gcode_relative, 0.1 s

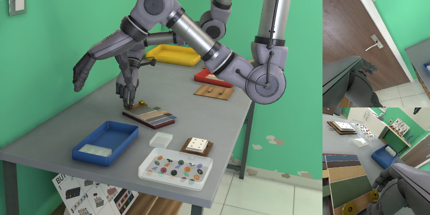R 386 -330 49, 1 -2 -100, 16 99 -1, 35, tips 15 22 124, 23 72 125, 5 72 125, -11 40 66, -27 37 60. L 415 289 317, 0 0 -100, -100 0 0, 96, tips 15 12 123, 26 -105 124, 5 -106 125, -16 -106 122, -40 -102 103. Base. Camera 308 1234 626, -3 -94 -35, -100 0 6

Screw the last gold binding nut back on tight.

T1 G91 G1 X0.0 Y0.0 Z0.0 A0.2 B0.0 C11.3 S35.4
